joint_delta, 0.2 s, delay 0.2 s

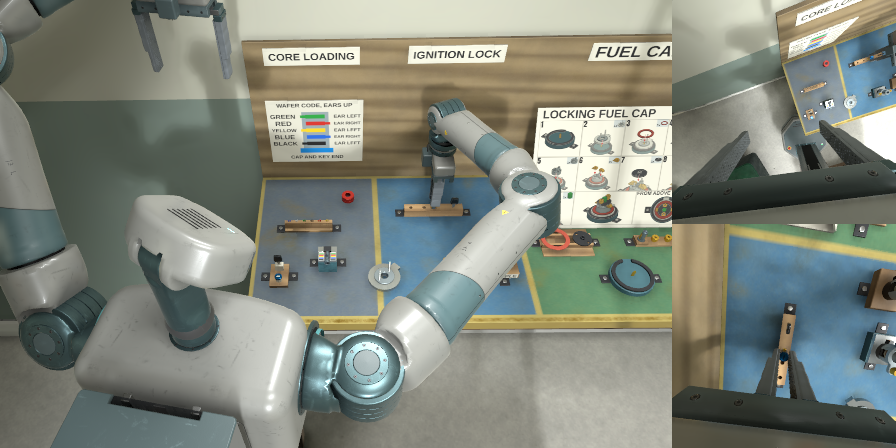R joints 97 37 -107 72 -81 80 -67, 727 -317 56, 0 0 -100, -98 -18 1, 16. L joints 149 22 -124 76 142 -100 41, 560 174 500, 0 0 -100, 0 -100 0, 128. Torso joints 663. Base. Camera -317 -287 1133, 64 14 -75, 19 -98 -2

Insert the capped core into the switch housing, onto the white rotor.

R543535509560509537523484 L501500500501500500500500 B500500500
